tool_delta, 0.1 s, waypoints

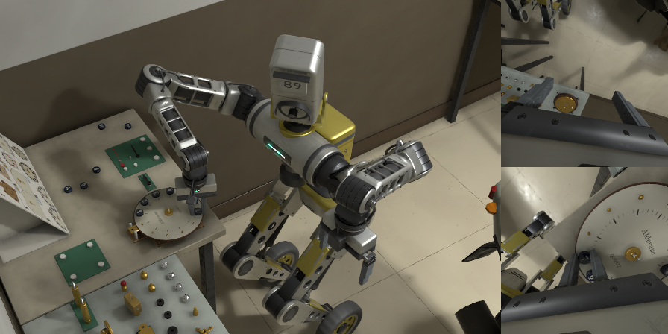R -142 1426 1259, 0 100 0, -99 0 -17, 22. L 208 1135 860, 0 100 0, 62 0 -78, 110. Base. Camera 1469, 1 70 71, 100 -1 0

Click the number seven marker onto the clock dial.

R500500498500499501478 L498500500500500500500 B500500500
